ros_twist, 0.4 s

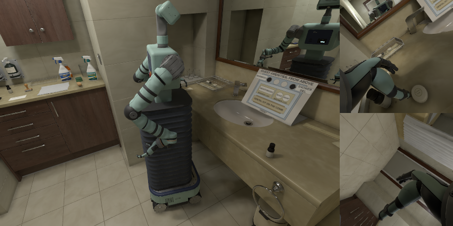R -212 -230 294, -71 62 -34, -60 -78 -18, 81, tips 13 -10 103, 18 89 104, 3 90 105. L 231 417 416, 17 -20 -97, -96 -26 -12, 60, tips 12 -3 105, 18 -75 106, 3 -76 105. Base. Camera -164 -1075 1028, 14 85 -50, 98 -20 -6

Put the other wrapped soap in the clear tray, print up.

right_twist: {linear: {x: 0.000, y: 0.000, z: 0.000}, angular: {x: 0.00, y: 0.00, z: 0.00}}
right_gripper: {position: 0.081}
right_thumb: {thumb_x: 0.000, thumb_y: 0.000, thumb_z: 0.000}
right_index: {index_x: 0.000, index_y: 0.000, index_z: 0.000}
right_middle: {middle_x: 0.000, middle_y: 0.000, middle_z: 0.000}
left_twist: {linear: {x: -0.037, y: -0.044, z: -0.019}, angular: {x: -0.16, y: 0.07, z: 0.01}}
left_gripper: {position: 0.059}
left_thumb: {thumb_x: 0.000, thumb_y: 0.000, thumb_z: 0.000}
left_index: {index_x: 0.000, index_y: 0.000, index_z: 0.000}
left_middle: {middle_x: 0.000, middle_y: 0.000, middle_z: 0.000}
cmd_vel: {linear: {x: 0.000, y: 0.000}, angular: {z: 0.000}}
